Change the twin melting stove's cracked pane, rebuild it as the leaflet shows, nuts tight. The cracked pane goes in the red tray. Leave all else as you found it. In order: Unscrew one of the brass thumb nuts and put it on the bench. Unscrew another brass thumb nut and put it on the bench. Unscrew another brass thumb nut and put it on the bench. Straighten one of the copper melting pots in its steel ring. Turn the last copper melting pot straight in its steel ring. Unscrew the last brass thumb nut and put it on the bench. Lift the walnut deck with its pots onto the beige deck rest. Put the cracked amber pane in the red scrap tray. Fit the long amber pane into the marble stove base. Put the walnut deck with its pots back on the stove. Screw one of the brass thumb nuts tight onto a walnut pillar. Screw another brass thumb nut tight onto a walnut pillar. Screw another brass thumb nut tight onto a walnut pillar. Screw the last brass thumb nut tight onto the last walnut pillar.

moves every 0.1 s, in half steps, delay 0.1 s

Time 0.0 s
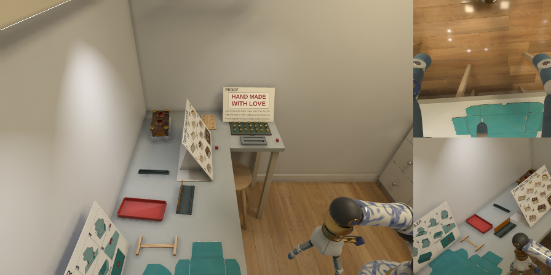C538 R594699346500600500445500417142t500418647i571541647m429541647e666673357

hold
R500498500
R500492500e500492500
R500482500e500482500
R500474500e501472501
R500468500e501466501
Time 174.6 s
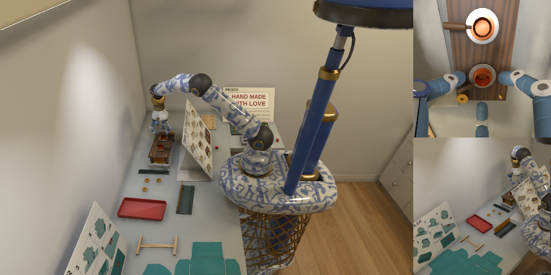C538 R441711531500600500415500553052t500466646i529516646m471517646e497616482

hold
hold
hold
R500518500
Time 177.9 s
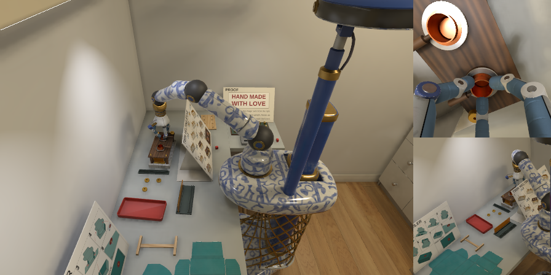C538 R441722533500600500454500589024t500479645i517510645m483510645e492623481

Rt500507497i491495496m509495496
Rt500501500i500499500m501500500
Rt500499500i501500500m499501500
Rt500498500i501501500m499501500
Rt500498500i501501500m499501500
Rt500498500i502501500m498501500
Rt500494500i506504500m494504500
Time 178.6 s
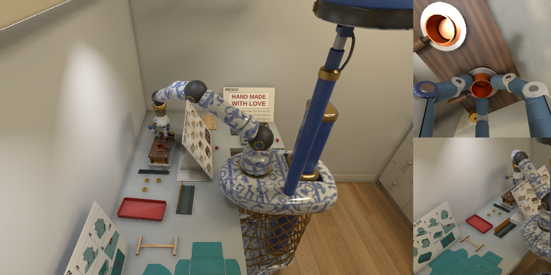C538 R441722533500600500454500589029t500477646i519511645m481511645e492623481

Rt500494501i506504501m493504501
Rt500495501i505503501
Rt500497501i503502501
hold
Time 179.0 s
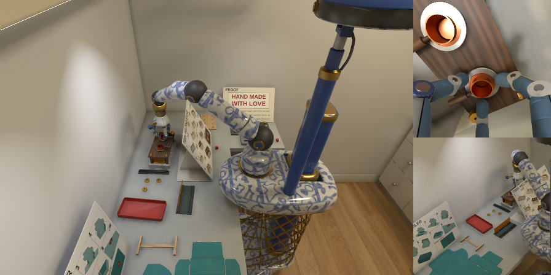C538 R441722533500600500454500589044t500470647i526515646m474515646e492623481

hold
R500482500500504500500t500501500i499500500m500499500
R500468500500512500500t500508497i491495497m508495497
R501464501500540500500t500503500i499499500m501499500
R503470503500570500500t500505499i495497499m505497499
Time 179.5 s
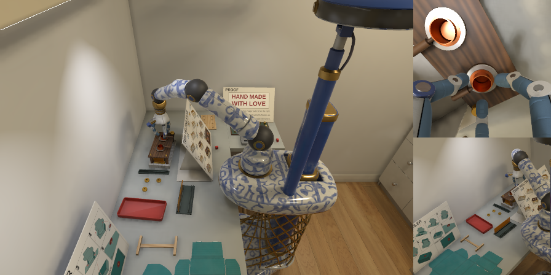C538 R441718533500600500462500592036t500474645i522513645m477513645e493622480

R509478510500586500500t500512496i486491494m515491494
R516484518499592499500t500501500i499499500m501499500
R519492521499594499500t500496502i504502502m496502502
R517498519501594499500t500492503
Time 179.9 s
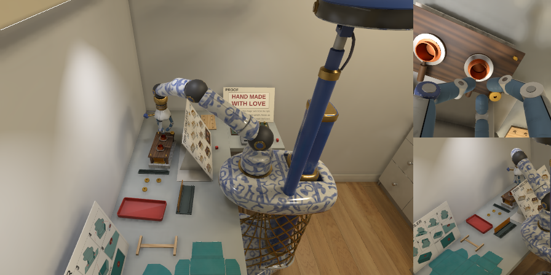C538 R443713536500600499527501596021t500480644i516509643m484509643e493621478

R519498521501594499500m495503502
R521498524500594500500
R522500528500592500500
R521502527500588500500e489518496
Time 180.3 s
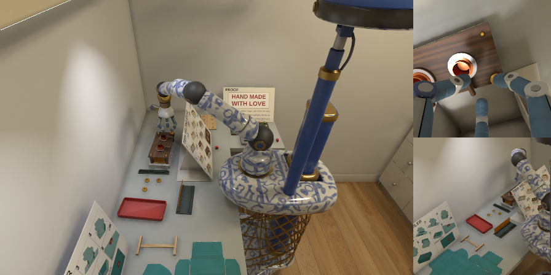C538 R448713540500600500584500554036t500474647i523513646m477513646e491623477

R519500521501576499500e490514495
R513500515501560499500e494508500
R511500512500540500500e497506500
R508500506500524500500
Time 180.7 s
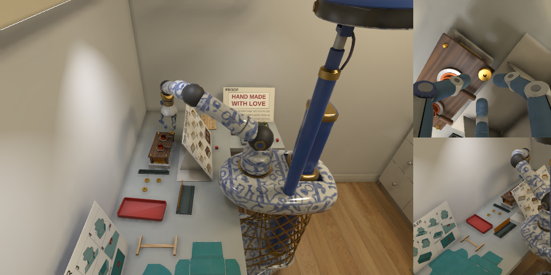C538 R451713545500600500600500504036t500473647i523513646m477513646e490626477

R504500502
R501500501
R501500501500500500500
R500500500
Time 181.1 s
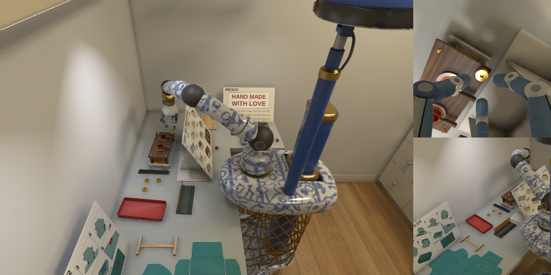C538 R452713545500600500600500497036t500473647i523513646m477513646e489626477

R499502499
R499514499
R499528499
R500534500
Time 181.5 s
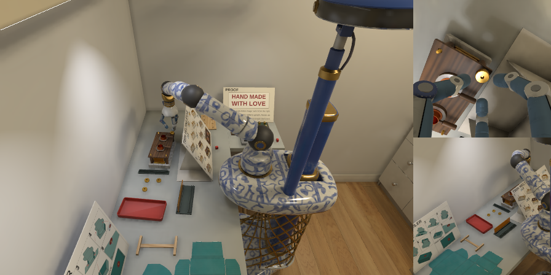C538 R452716545500600500600500497036t500473647i523513646m477513646e489627477

R500534500
R500528497
R499522499
R500518500
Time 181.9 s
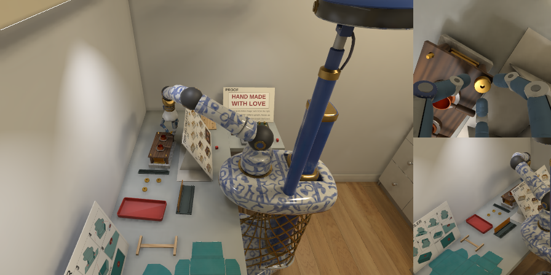C538 R452722545500600500600500497036t500473647i523513646m477513646e488630478

R500514500
R500508500
hold
hold
R500500500
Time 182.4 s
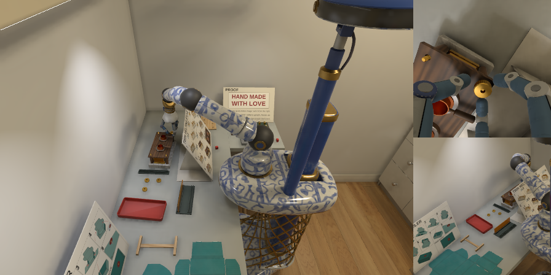C538 R452725545500600500600500497036t500474646i523513646m477513646e487631479

R500498500t500502500i498499500m502499500
R500496500t500508500i493496500m507496500
Rt500511500i490494500m510495500
Rt500504500i497499500m503499500
Rt500505498i492496497m507496497
Rt500508496i487493493m513493493
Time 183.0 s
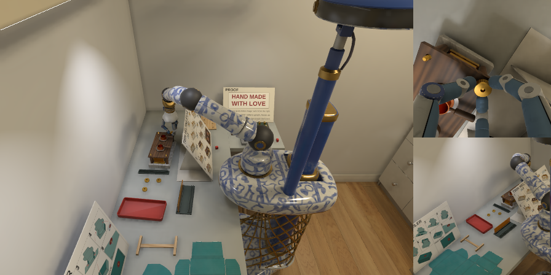C538 R452724545500600500600500497022t500482647i517509647m483510647e487631478

Rt500512494i484491491m516491491
hold
Rt500510495
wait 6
R500496500500478500500
R500496500500450500500
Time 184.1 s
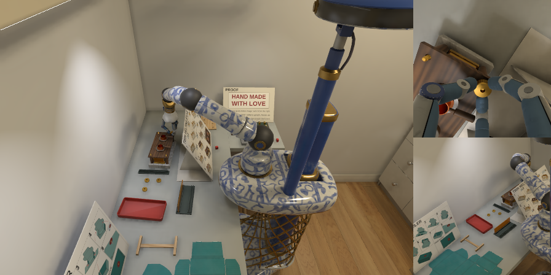C538 R452724545500600500600500499019t500484645i515509646m484509646e487631478

R500498500500422500500
R500498500500402500500
R500498500500394500500
R500498500500392500500
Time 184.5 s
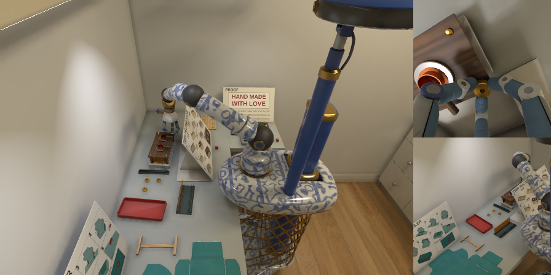C538 R452724545500600500581500559019t500483645i515509646m484508646e489628481

R500498500499392501500e513486515
R500496500499392501500
R500498500500392500500
R500498500500392500500i487491492m516494492
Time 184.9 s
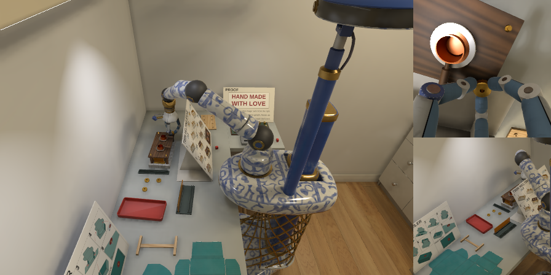C538 R452724545500600500511500599019t500483645i515509646m484508646e492625484

R500498500499392501500
R499498501499390501500
R499498501500390500500
R497498500500392500500
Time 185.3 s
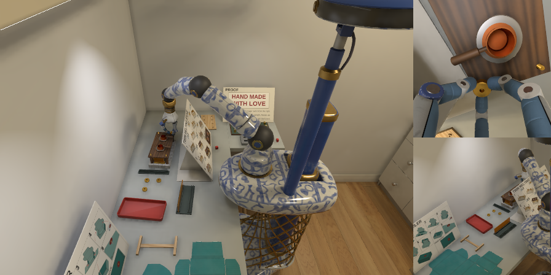C538 R452724545500600500434500575019t500483645i515508645m484508646e496622489

R497498500499392501500
R497498500499392501500
R497498500500392500500
R497498500500392500500
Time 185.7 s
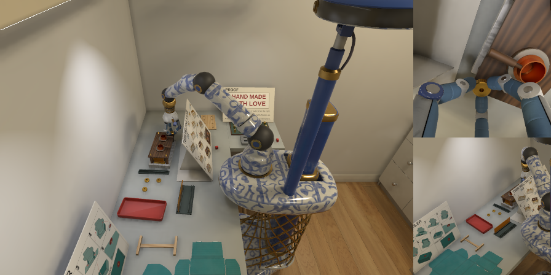C538 R452724545500600500400500502019t500482646i515507645m485508645e501620495

R497498500499392501500e516498518
R499498499499392501500
R499498499500392500500
R499498499500390500500i485494493m513494493
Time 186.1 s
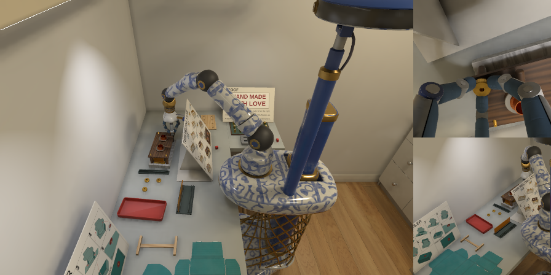C538 R452724545500600500431500428019t500482646i516507646m485508645e504620499

R497498500499390501500
R497498500499396501500
R499498499500416500500
R497498497500440500500i484493491m513492493
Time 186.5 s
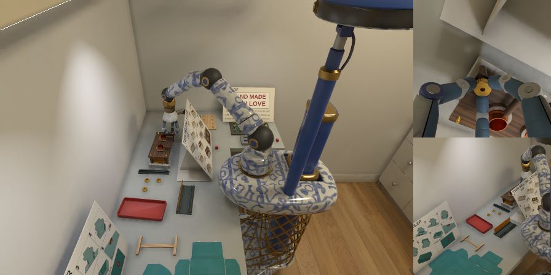C538 R452724545500600500504500400019t500483645i516508646m486509645e508620504

R497498497499468501500
R499498499499490501500
hold
hold
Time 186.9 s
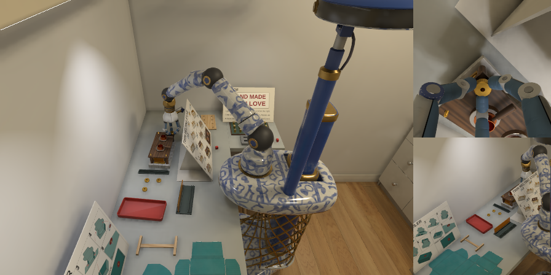C538 R452724545500600500525500403019t500483645i516509646m485509646e510620506

Rt500505498i492496496m507496497
Rt500501500i499500500m501500500
Rt500499500i501500500m499500500
Rt500498500i501501500m499501500
Rt500498499i501501499m498501499
Rt500497499i501501499m497501499
Rt500498500i501501499m497501500
hold
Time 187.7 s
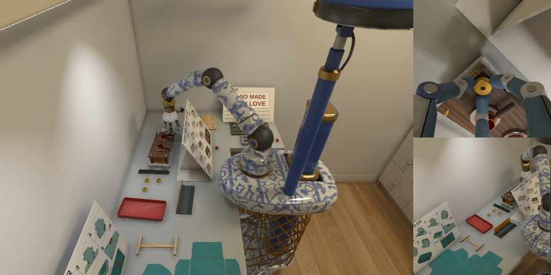C538 R452724545500600500525500403025t500480645i519510646m483510645e510620506

R500500500500512500500i501501500
R500498500500534500500t500498501m498501501
R500496500500562500500i501501501
R501498499501588499500t500498501i501501501m498501501
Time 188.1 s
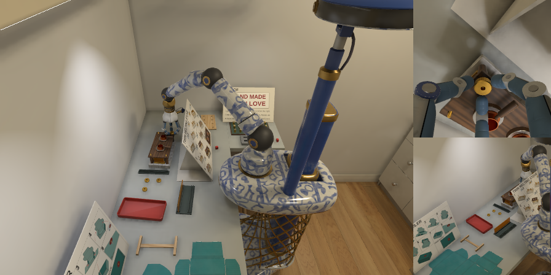C538 R452724545500600500513500401028t500478646i520511646m481511646e509620505

R500500500501604499500m499501500
R500498500500608500500t500499500m499501500
R500498500500608500500
R501500501500608500500
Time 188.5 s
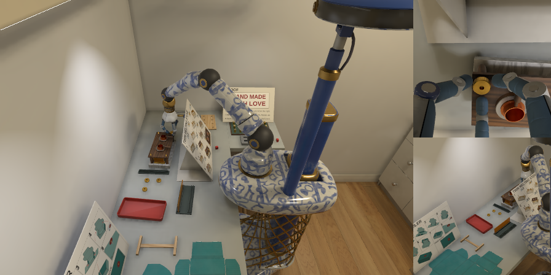C538 R452724545500600500442500418032t500476647i521512647m479512646e506619501

R500500500500608500500
R500500500500608500500e476506473
R500500500499608499500
R500500500499608499500
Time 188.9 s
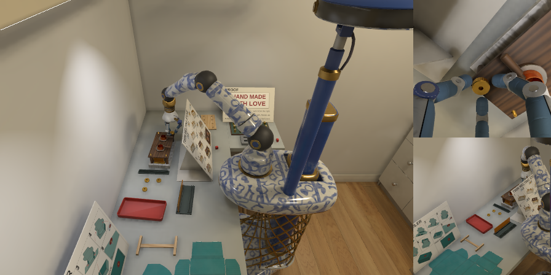C538 R452723545500600500401500488032t500476646i521512647m479512646e502620495

R500500500501608499500
R500500500501608499500
R501500499500608500500
R500500500500608500500
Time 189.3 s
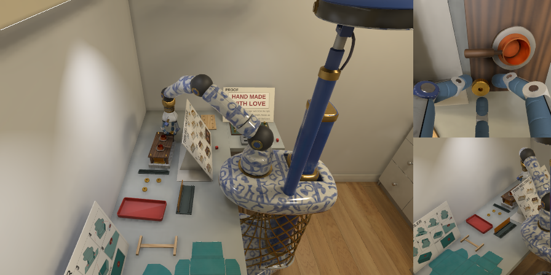C538 R452724545500600500424500565032t500476646i521512647m479512646e497622491

R500500500500608500500
R500500500500608500500
R503500500501608499500
R501500501501608499500
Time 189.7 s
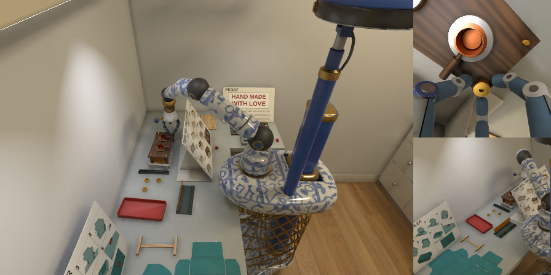C538 R452724545500600500497500600032t500476646i521512647m479512646e494624486

R500498500500608500500e482516476
R500500500500608500500
R500500500501608499500
R500500500501608499500
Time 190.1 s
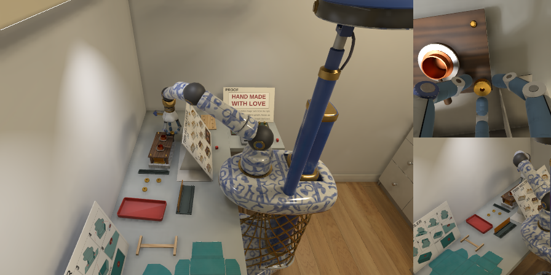C538 R452723545500600500572500569032t500476646i521512647m479512646e490627482

R500500500500596500500
R500502500500574500500
R500502500500546500500t500505500i495498500m505497500
R500500500500520500500t500510500m509495500
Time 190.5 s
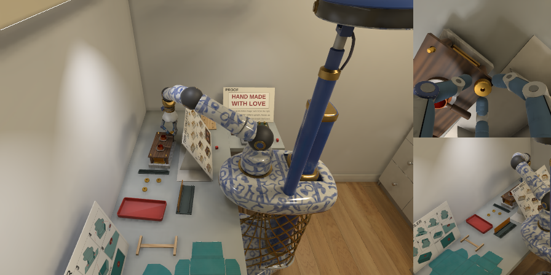C538 R452724545500600500600500505032t500476646i521512647m479512646e488630479

Rt500505500i495498500m506497500
Rt500505500i495497500m502499500
Rt500502499i497498499m503498498
Rt500505497i493496496m508495496
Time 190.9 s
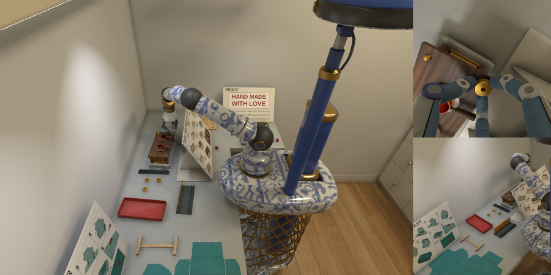C538 R452724545500600500600500497022t500482647i517510647m483510647e487631479

Rt500506497i492495495m510494495
hold
R500500500500486500500
R500500500501464501500i492496497
R500500500501438501500m509496496
R500500500500412500500
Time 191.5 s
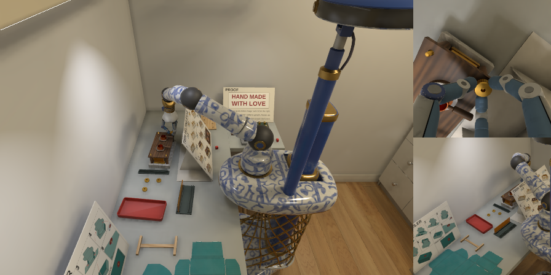C538 R452724545500600500600500510020t500483646i516510646m483508647e488630479

R500500500500398500500e511488512
R500500500500392500500t500507497i492494495m512496495
R500500500500392500500t500508497i491493495m513496495
R499500501500392500500m514496494
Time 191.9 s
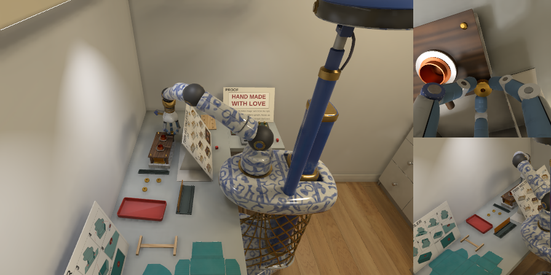C538 R452724545500600500567500574020t500483646i516510646m483508647e490627482

R499498501500392500500
R499500501499392501500t500508496
R499500501499392501500
R499500501500390500500
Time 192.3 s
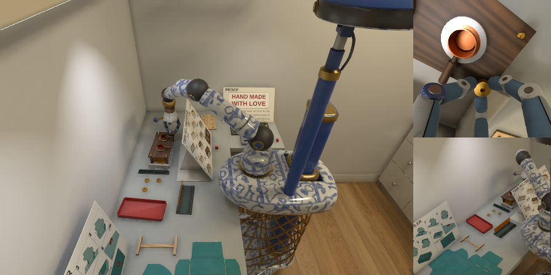C538 R452724545500600500491500600020t500483646i515509646m483508647e494624486

R497500500500390500500
R497500500499392501500e513494518
R497500500499392501500
R497500500500392500500
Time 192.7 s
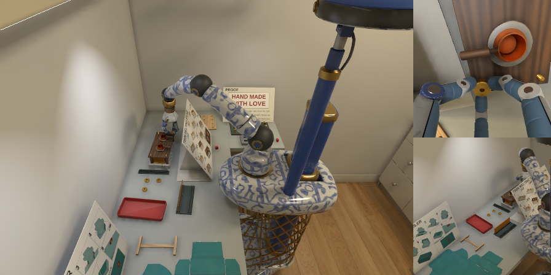C538 R452724545500600500420500560020t500482646i515509646m484508646e498621491

R497500500500392500500
R497500500500392500500
R497500500499392501500
R497500500499392501500
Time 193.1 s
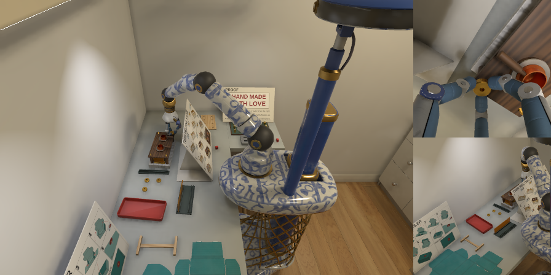C538 R452724545500600501402500481020t500482646i516508646m484508646e502620496

R497500497500392500500
R497500497500392500500m511497495
R497500497499390501500
R499500499499390501500
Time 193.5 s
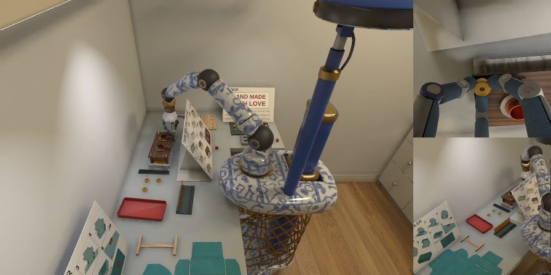C538 R452724545500600500447501415020t500482646i517508646m485508646e506619501

R499500499500404500500
R499500499500426500500
R499500499500454500500
R499500499500482500500
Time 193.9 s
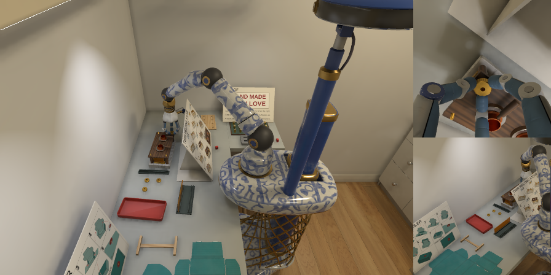C538 R452724545500600500516500401020t500483646i517508646m485509646e510620506

R499500499500496500500t500506497i492497496m507497497
Rt500507497i490496496m508497497
Rt500508497i489495495m509496496
Rt500504499i494497498m505498498
Rt500499500i500499500m501500500
Ri501500500m499500500
Rt500498500i501501500m498501500
Rt500498500i501501500
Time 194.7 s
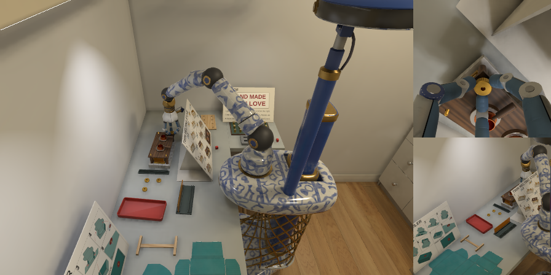C538 R452724545500600500525500403023t500481646i519509647m484509647e510620506

Rt500497500i502502500m497502500
Rt500497500i503502500m497502500
Rm497502500
Rt500498500i501501500
Rt500498500i499501500m498501500
R500498500500512500500
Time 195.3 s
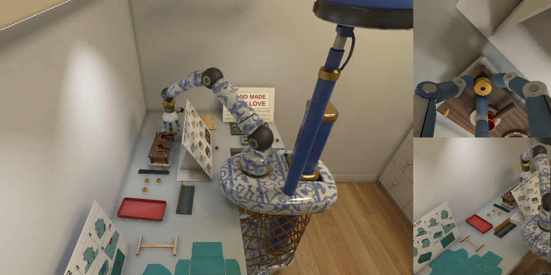C538 R452724545500600500525500403031t500477647i522511647m480511646e510620506

R500496500500534500500
R500496500500562500500
R500498500500588500500
R499500499500604500500e479498473
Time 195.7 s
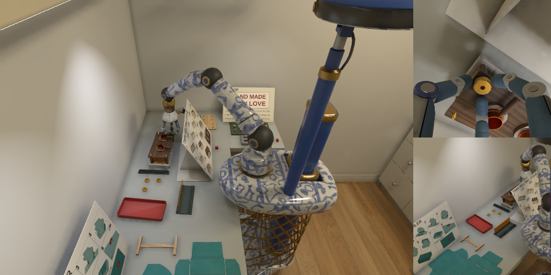C538 R452723545500600500498500400032t500476647i521512647m479512646e509619504

R500500500500608500500
R500498500500608500500
R501500499500608500500
R501500499500608500500
